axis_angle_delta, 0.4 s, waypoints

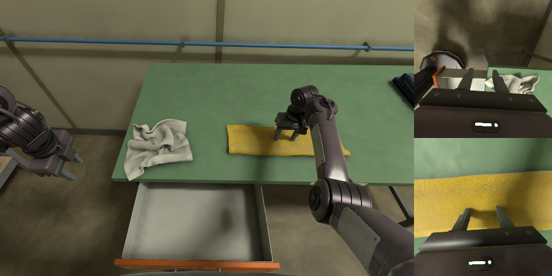R 630 -310 824, 0 0 -100, 1 100 0, 58. L 422 388 943, 9 0 -100, 100 -1 9, 43. Base. Head 0 52. Camera 131 1 1464, 61 0 -79, 0 -100 0

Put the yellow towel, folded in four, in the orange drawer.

right position: -0.1 0.0 -0.4
left position: 0.0 0.0 0.0
base: 0.0 0.0 0.0
